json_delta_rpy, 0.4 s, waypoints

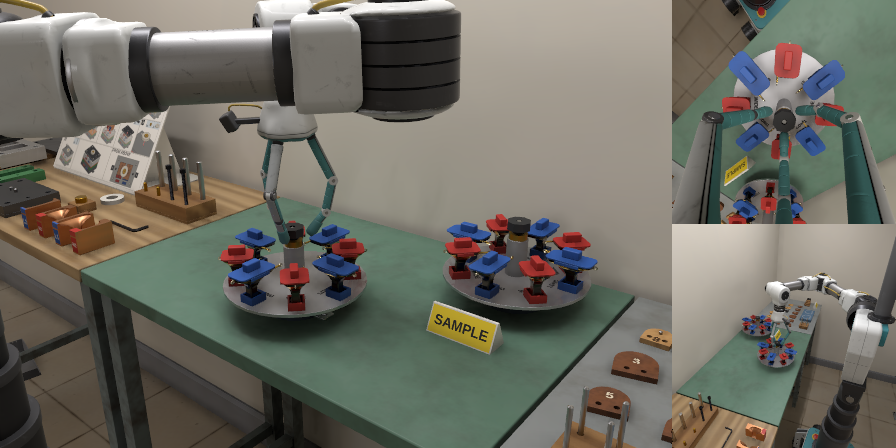R 437 -151 129, 0 0 -100, 90 44 0, 41, tips 0 -27 200, 24 13 200, -23 14 199. Base. Camera -133 -880 496, 63 69 -36, 73 -68 -3

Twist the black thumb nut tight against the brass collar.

{"arm": {"position": {"x": 0.0, "y": 0.1, "z": 0.6}, "rotation": {"roll": 0.1, "pitch": 0.0, "yaw": 27.8}, "thumb": {"thumb_x": 0.0, "thumb_y": -0.5, "thumb_z": 0.0}, "index": {"index_x": 0.1, "index_y": 0.0, "index_z": -0.1}, "middle": {"middle_x": 0.0, "middle_y": 0.1, "middle_z": -0.1}}, "base": {"forward": 0.0, "left": 0.1, "turn_left": 0.0}}
